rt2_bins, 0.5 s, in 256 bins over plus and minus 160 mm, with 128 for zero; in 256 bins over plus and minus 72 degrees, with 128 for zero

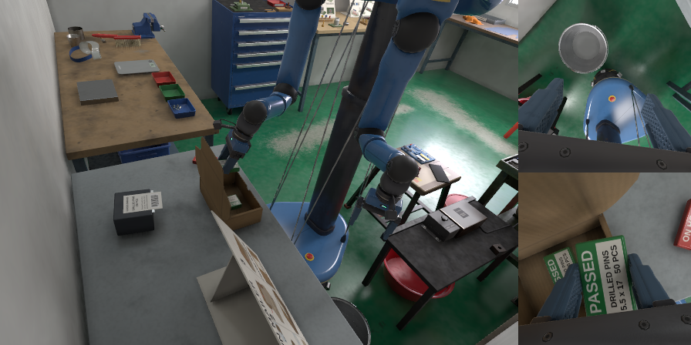R 518 -31 924, 38 -15 -91, -35 -94 1, 56. L 273 426 916, 9 0 -100, 51 -86 4, 94. Base. Camera 975 703 1621, -50 -59 -64, -81 57 11

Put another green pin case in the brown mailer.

0 152 184 115 127 125 148 131 128 128 128 128 128 128 0 128 128 128
